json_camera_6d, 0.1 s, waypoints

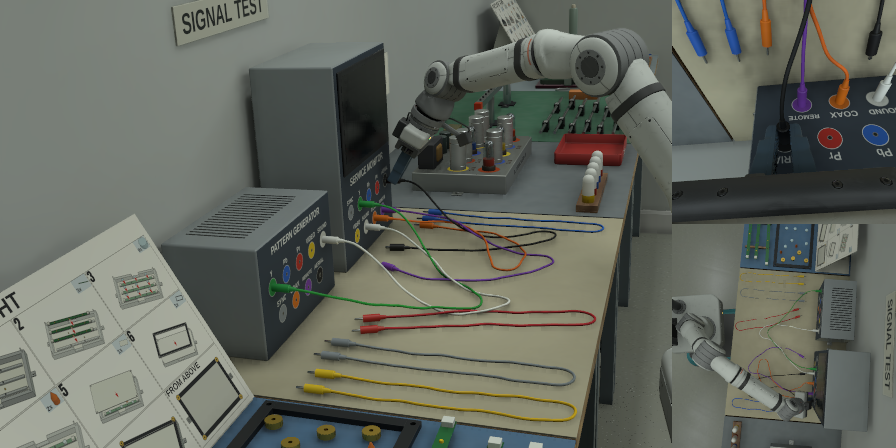R 122 -98 1828, -41 79 46, -34 33 -88, 13. Camera 631, -7 -94 -33
{"arm": {"position": [0.122, -0.098, 1.828], "rotation": [0.847, 0.515, -0.135, -0.342, 0.332, -0.879], "gripper": 0.013}}

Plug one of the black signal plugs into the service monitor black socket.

{"arm": {"position": [0.111, -0.099, 1.832], "rotation": [0.838, 0.530, -0.125, -0.343, 0.334, -0.878], "gripper": 0.000}}
